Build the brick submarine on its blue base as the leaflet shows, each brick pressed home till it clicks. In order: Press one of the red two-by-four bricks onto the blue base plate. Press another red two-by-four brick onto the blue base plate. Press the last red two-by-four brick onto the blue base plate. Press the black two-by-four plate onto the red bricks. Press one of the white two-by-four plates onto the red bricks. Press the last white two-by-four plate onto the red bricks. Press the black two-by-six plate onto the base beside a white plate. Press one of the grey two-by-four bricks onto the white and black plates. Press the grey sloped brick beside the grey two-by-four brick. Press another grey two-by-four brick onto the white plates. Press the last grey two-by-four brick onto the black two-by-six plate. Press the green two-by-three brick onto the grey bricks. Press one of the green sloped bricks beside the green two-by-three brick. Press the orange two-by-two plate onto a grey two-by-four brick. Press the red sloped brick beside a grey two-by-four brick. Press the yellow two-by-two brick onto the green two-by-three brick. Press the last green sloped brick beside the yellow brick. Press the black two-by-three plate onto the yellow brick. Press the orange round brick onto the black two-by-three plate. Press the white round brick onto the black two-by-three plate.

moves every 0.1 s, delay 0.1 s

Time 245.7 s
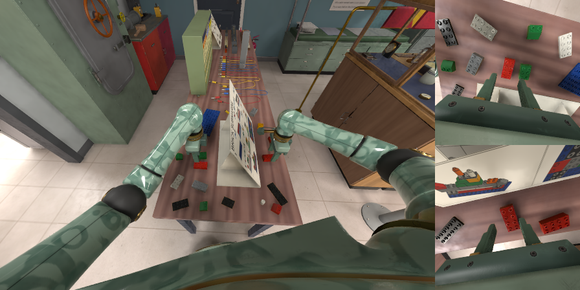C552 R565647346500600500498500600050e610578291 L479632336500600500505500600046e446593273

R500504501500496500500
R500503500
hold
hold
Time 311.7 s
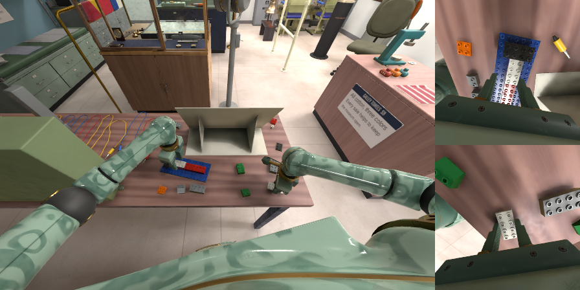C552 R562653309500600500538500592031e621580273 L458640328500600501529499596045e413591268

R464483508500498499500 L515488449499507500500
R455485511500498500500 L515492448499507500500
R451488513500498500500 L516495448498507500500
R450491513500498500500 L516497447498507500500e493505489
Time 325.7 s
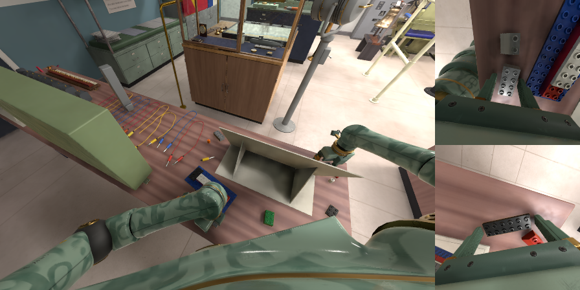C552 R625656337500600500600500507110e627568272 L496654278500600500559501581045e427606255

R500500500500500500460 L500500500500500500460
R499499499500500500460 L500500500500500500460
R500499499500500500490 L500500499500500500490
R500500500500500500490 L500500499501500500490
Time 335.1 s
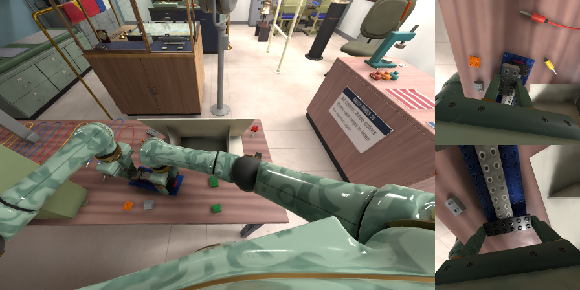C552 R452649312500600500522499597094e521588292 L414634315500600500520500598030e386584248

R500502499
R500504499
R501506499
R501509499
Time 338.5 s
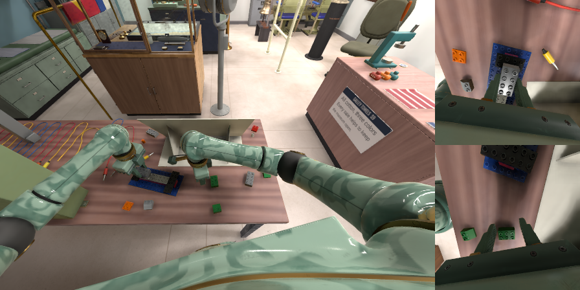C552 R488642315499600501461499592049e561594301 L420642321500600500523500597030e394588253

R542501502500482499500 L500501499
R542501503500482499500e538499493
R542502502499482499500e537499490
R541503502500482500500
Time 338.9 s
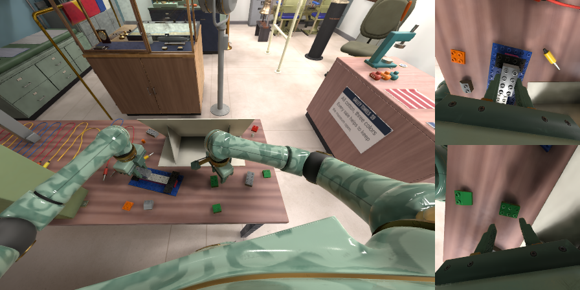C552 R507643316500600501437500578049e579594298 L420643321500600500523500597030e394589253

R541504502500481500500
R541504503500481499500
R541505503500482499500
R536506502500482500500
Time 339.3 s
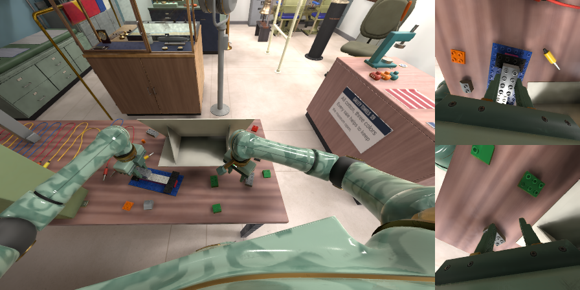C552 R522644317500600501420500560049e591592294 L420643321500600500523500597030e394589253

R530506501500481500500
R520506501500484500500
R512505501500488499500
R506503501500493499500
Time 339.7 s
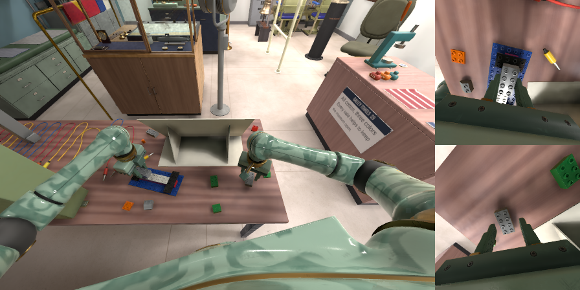C552 R536647318500600500406500535049e602588289 L420643321500600500523500597030e394589253

hold
R501500499
hold
hold
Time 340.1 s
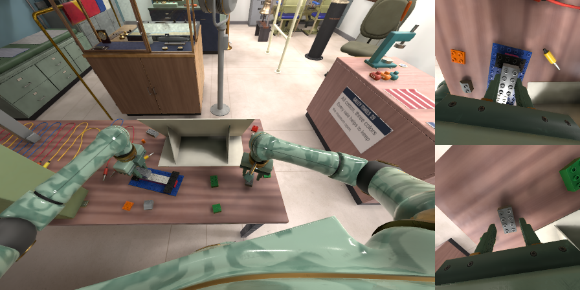C552 R537648318500600500405500531049e603588289 L420643321500600500523500597030e394589253

hold
L501501499501500500500
L501502498
L500503499
L500503499
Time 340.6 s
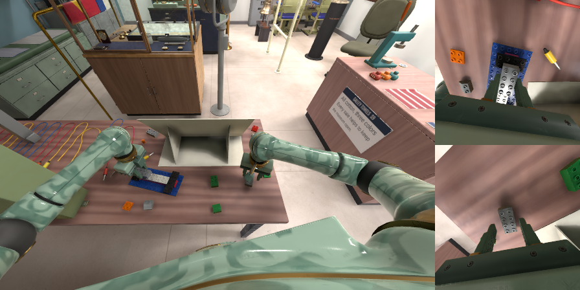C552 R537648318500600500405500531049e603588289 L421644320500600501523499597030e394589252

L501503499
L500503500
L500505500
L500508500
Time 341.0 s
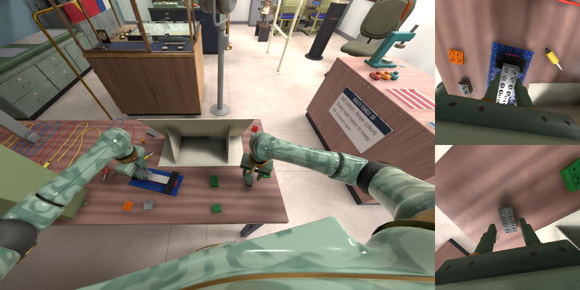C552 R537648318500600500405500531049e603588289 L421645320500600500523500597030e394590252

L500511500
L500514500
hold
hold
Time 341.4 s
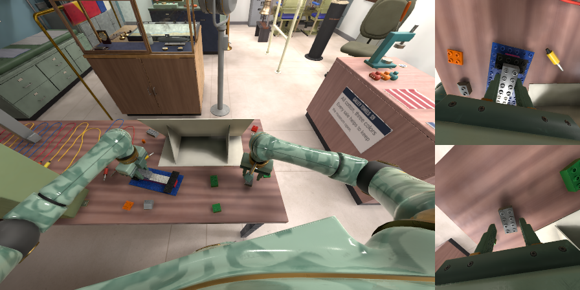C552 R537648319500600500405500531049e602588290 L420646321500600500523500597030e394590253

L500507499
L500503499
L500502500
hold
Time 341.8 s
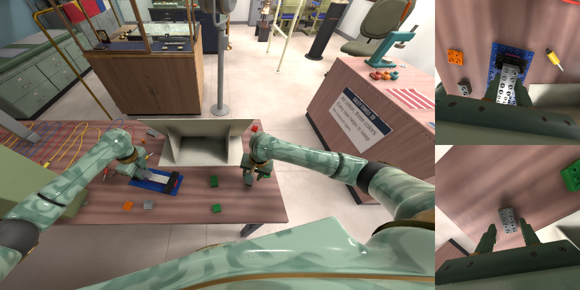C552 R537648318500600500405500531049e603588289 L421646320500600500523500597030e394590252

hold
hold
L500500500500500500500
hold
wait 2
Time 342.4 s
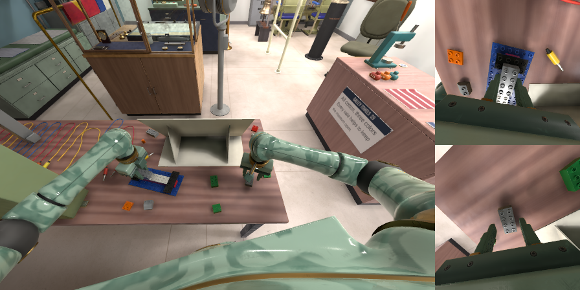C552 R537648318500600500405500531049e603588289 L421646320500600500523500597030e394590252

L500500500500500500514
hold
hold
hold
L500496499
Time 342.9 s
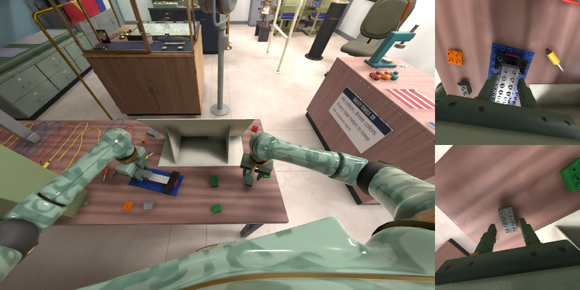C552 R537648318500600500405500531049e603588289 L421646320500600500523500597044e395590252

L500487499
L500482499501497500500
L501486497501490500500
L502491494500484500497
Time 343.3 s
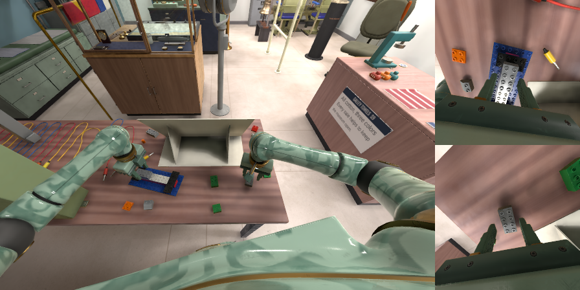C552 R537648318500600500405500531049e603588289 L421641320500600501519499598044e392588252

L503493491499482500500
L504495489500482500500
L505497489500482500500
L504498488500482500500
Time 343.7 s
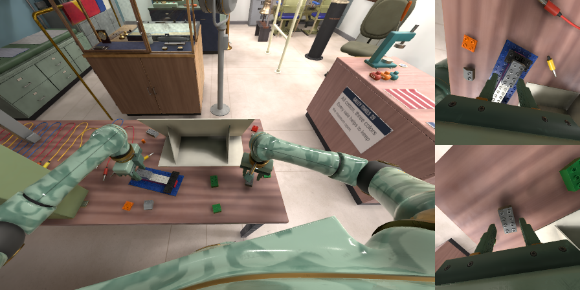C552 R537648318500600500405500531049e603588289 L422638316500600501492499600041e390587250

L504499488500482500500
L505500488499482499500
L505500488499482499500
L505501488500482500500
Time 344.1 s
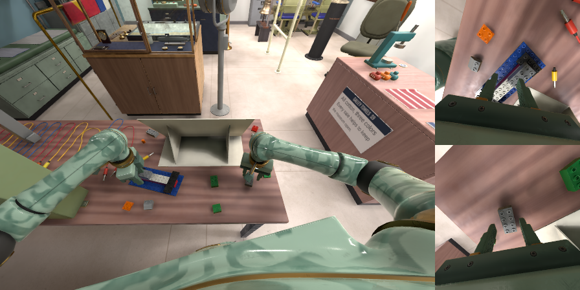C552 R537648318500600500405500531049e603588289 L424638311500600501465499594041e388586247

L504501488500483500500
L504501488500483500500e499503493
L505502488500482500500
L505503489500482500500
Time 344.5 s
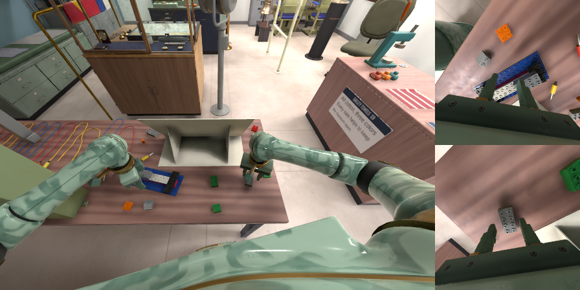C552 R537648318500600500405500531049e603588289 L426638307500600501444499583041e387587245

L504503489499482500500
L504503489499482500500
L504503489500482500500
L504504488500482500500
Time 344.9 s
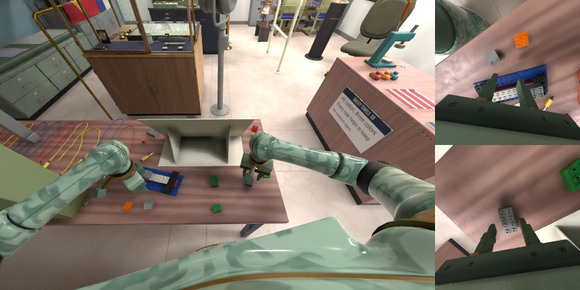C552 R537648318500600500405500531049e603588289 L428640301500600500422500562041e386587242

L505504488500483500500
L504505489500483500500
L504505490500482500500
L504506490500482500500
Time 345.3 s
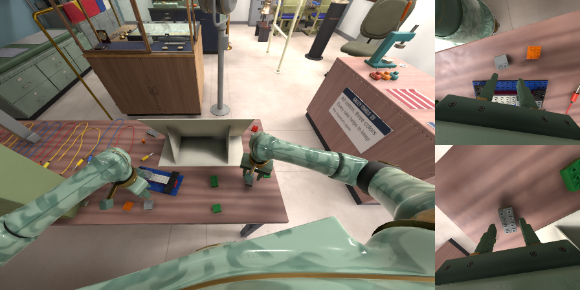C552 R537648318500600500405500531049e603588289 L430642297500600500408500539041e385588239

L504507490500482500500
L503508492500482500500
L502507494500482500500e503506494
L501506496500484500500
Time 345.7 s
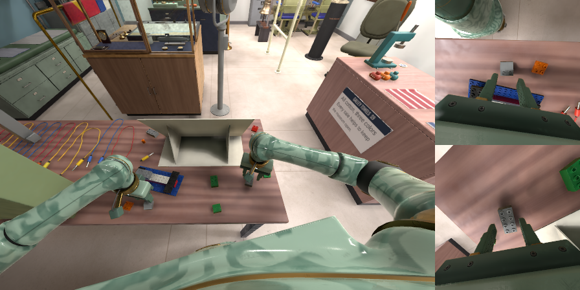C552 R537648318500600500405500531049e603588289 L431645293500600501401500516041e385589237

L501503497500488500500
L501503499500491500500
L500503500
L500503500
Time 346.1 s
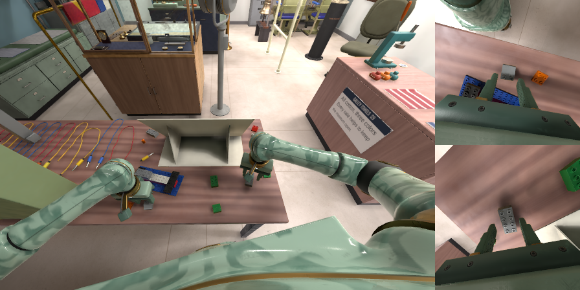C552 R537648318500600500405500531049e603588289 L432647292500600500400500495041e386591235

hold
hold
hold
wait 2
R499505500 L500505499500499500500
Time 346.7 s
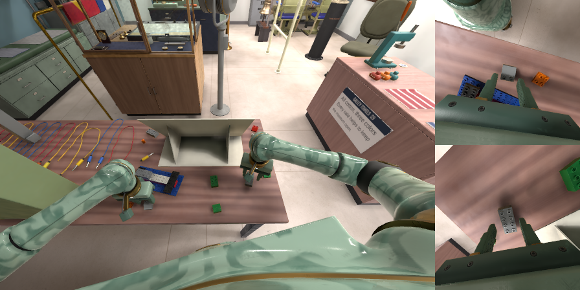C552 R537648318500600500405500531049e603588289 L432648292500600500400500495041e386591235

R499511500500499500500 L499510499
R500513500 L499511499
R500512500 L500510500
R500509500 L501509500
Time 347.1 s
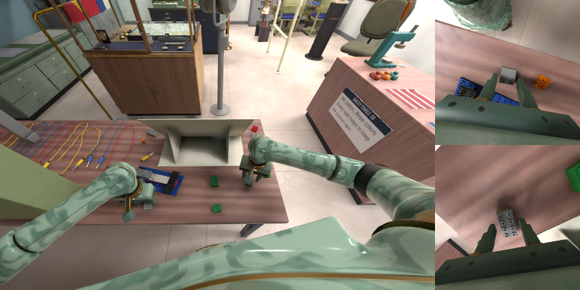C552 R537653318500600500405500530049e602590288 L432652292500600500400500494041e387592234

R500506500 L501506500
R500503500
hold
hold
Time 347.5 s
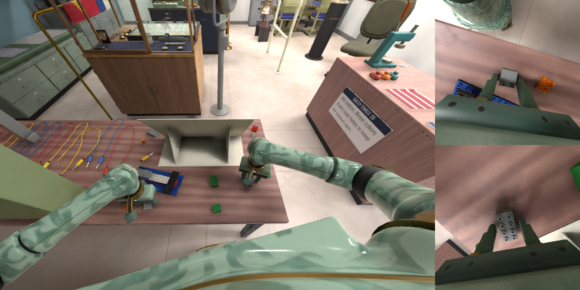C552 R537655318500600500405500530049e601591287 L432654292500600500400500494041e388593234

R500499499500499501460 L500500499500500500460
R500499499500500501460
R500500500500500500460
hold
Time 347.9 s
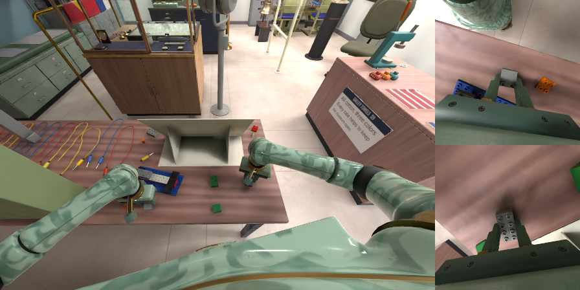C552 R537655318500600500405500530030e601591287 L432654292500600500400500494030e388593234

hold
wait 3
L500495500
L500491500500501500500
L499489501500507500500
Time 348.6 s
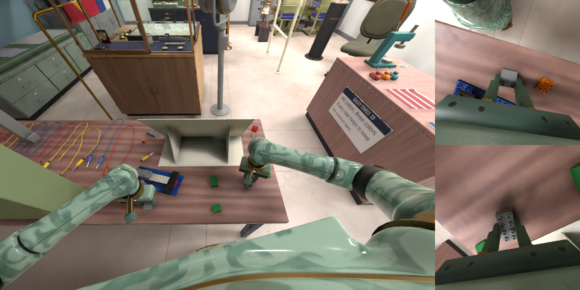C552 R537655318500600500404500530030e601591287 L432653292500600500400500494030e387593234

L499489502500514500500
L497488504500518500500
L495487506499518500500
L494486509499518500500
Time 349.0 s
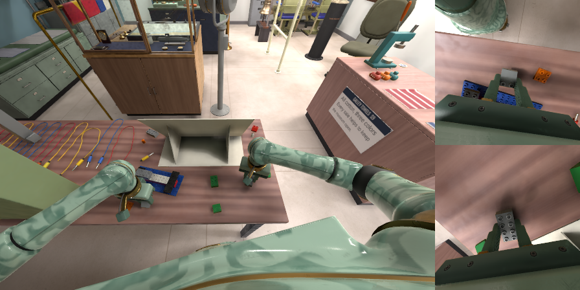C552 R537655318500600500404500530030e601591287 L431648293500600500401500515030e386590237

L493487510500518500500
L493488510500518500500
L492489511500518500500
L491490512500518500500
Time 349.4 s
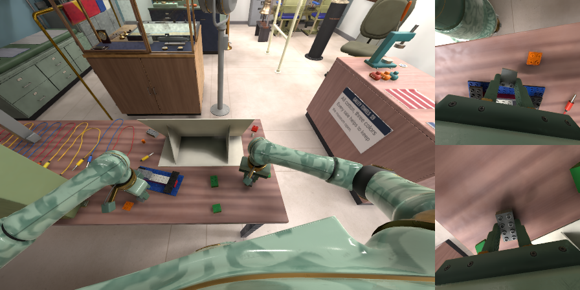C552 R537655318500600500404500530030e601591287 L428643297500600500408500539030e385587239

L491490513500518500500
L491491513500518500500
L491493513501518500500e502500505
L490494513501518500500
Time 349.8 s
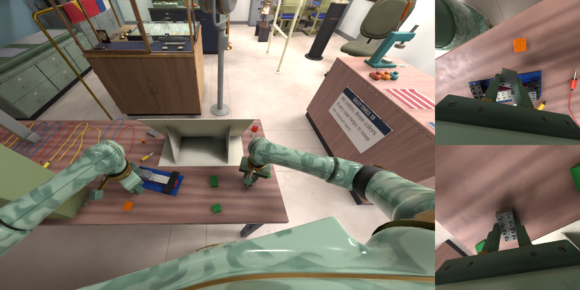C552 R537655318500600500404500530030e601591287 L424639302500600500422500563030e384585242

L490494513500518500500
L490495514500518500500
L490496514500518500500
L490497514500518500500
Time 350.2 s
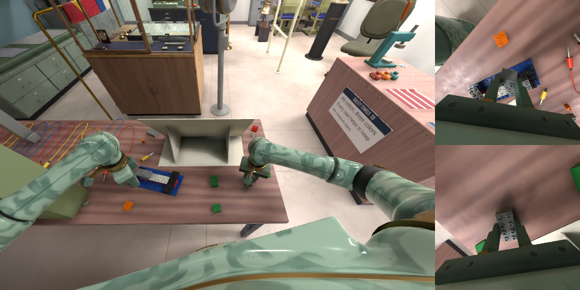C552 R537655318500600500405500530030e601591287 L420637308500600500442500582030e385584245

L490498514500518500500
L490499514501518500500
L490500514501518500500
L490503514500518500500
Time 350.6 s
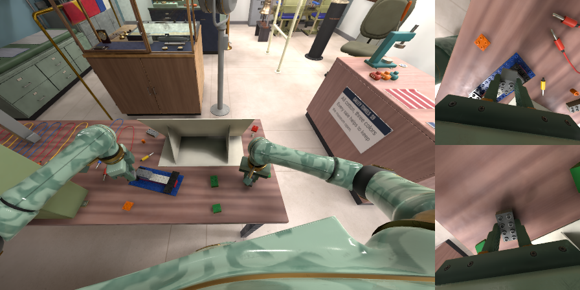C552 R537655318500600500404500530030e601591287 L415636315500600500470500595030e387584249

L490505513500518500500
L491507512501518500500
L492509510501518500500
L495510507500518500500
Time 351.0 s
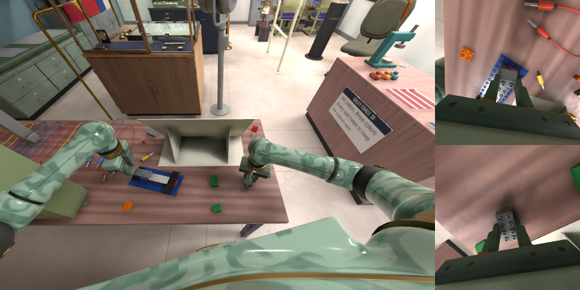C552 R537655318500600500404500530030e601591287 L410638321500600500497500600030e389585252

L497509505501517500500
L498506503501514500500
L499504501500510500500
L500504500500506500500
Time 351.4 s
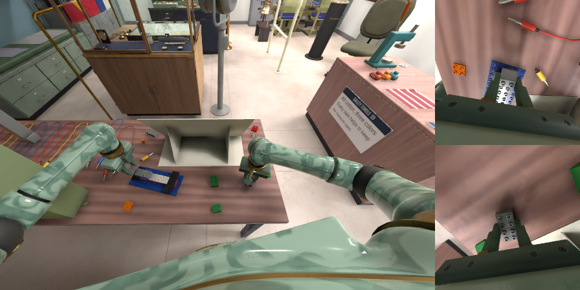C552 R537655318500600500404500530030e601591287 L409642323500600500518500598030e391586252

L500504500
hold
hold
L500500499
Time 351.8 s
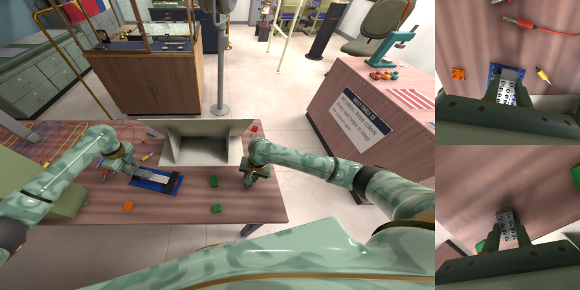C552 R537655318500600500404500530030e601591287 L409644323500600500523500597030e391586252

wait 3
L503501499
L506502498500500501500
L505502498
L502502499
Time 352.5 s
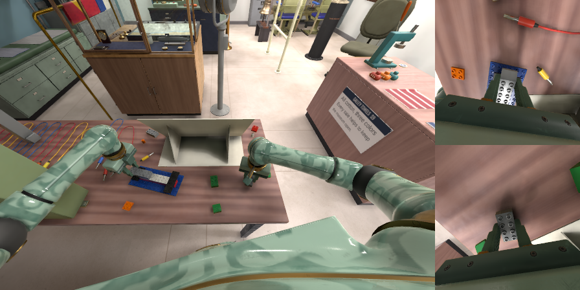C552 R537655318500600500404500530030e601591287 L410644323499600500523500597030e392587252

L500502499
L500503499
L500505500
L500507500
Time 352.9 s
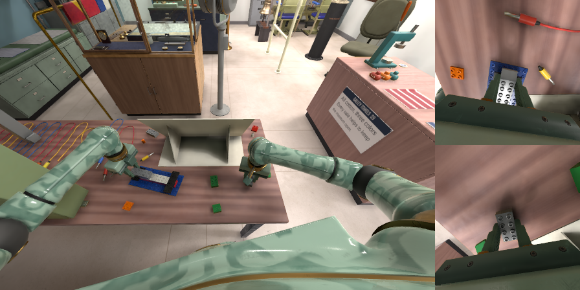C552 R537655319500600500405500530030e601591287 L410645323499600501523500597030e392587252

L500510500
L500512499
L500513499
L500512499
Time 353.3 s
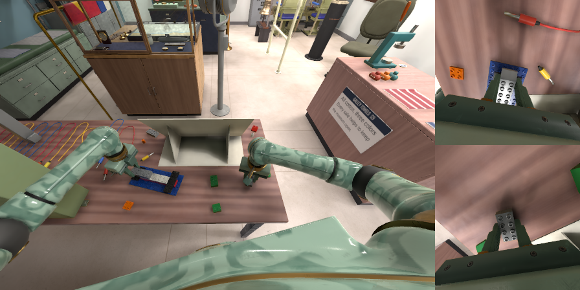C552 R537655319500600500404500530030e601591288 L410645323499600502523499597030e391587253

L500509499
L500507500
L500506500
hold
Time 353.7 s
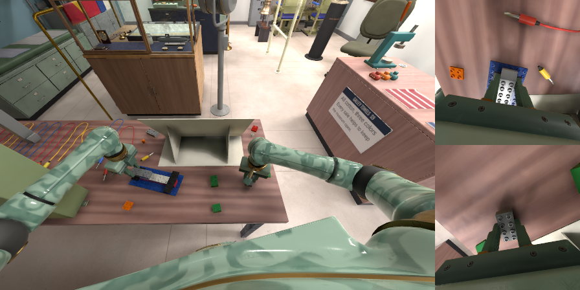C552 R537655319500600500404500530030e601591288 L410645323500600501523499597030e391587253

hold
L500502500e503504499
L500498500
L500497500
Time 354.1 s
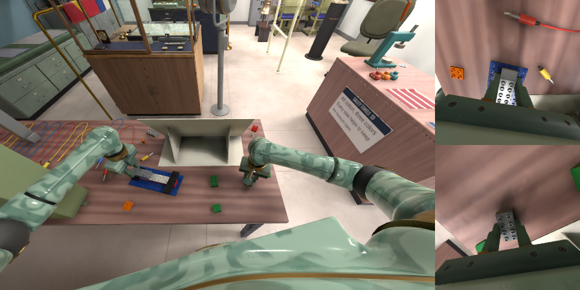C552 R537655318500600500405500530030e601591287 L411645322500600500523500597030e392588252

L500498500
hold
L501501500
L500502500
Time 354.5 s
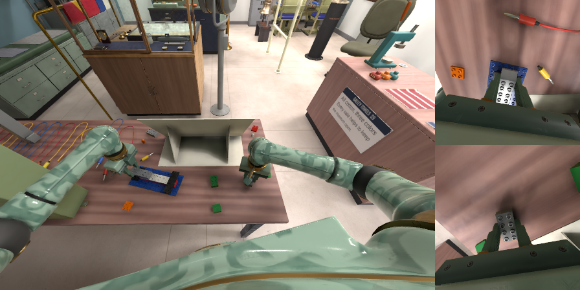C552 R537655318500600500404500530030e601591287 L411644323499600500523500597030e392588252

L500503500
L500504500
L500506499
L500508499
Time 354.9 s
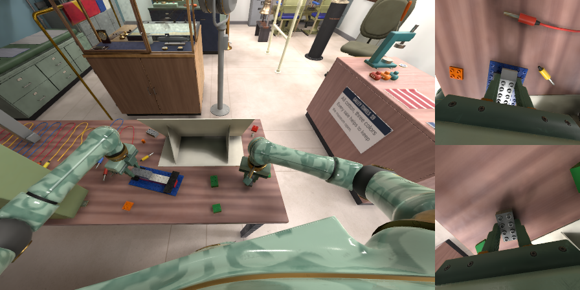C552 R537655318500600500405500530030e601591287 L410646323499600500523500597030e392588252

L500508499
L500508499
hold
L500505499
L500502499
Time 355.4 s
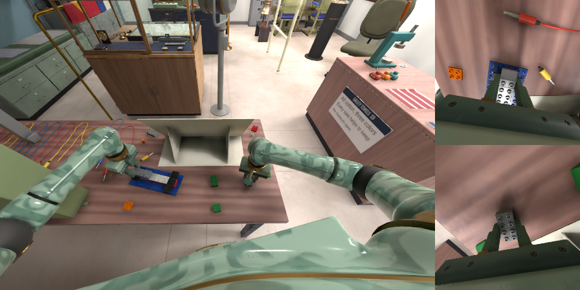C552 R537655319500600500404500530030e601591288 L410646323499600501523499597030e393588253

hold
hold
L500500500500500500500
hold
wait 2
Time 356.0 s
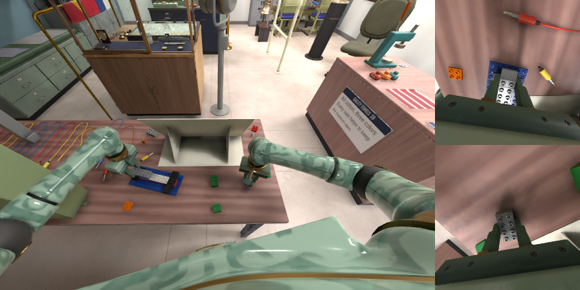C552 R537655318500600500404500530030e601591287 L410646323499600501523499597030e393588252

L500500500500500500514
hold
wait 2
L500499499
R500496500 L500492499
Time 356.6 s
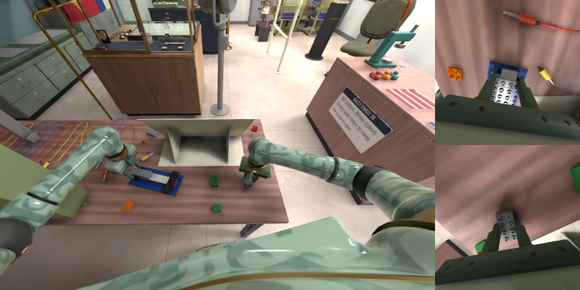C552 R537655318500600500404500530030e601591287 L410646323499600501523500597044e393588252

R500491499 L500483500499500500500
R503484496 L490480506499499500500
R507478493 L476482513500499500505
R509481492 L464490519500498500500
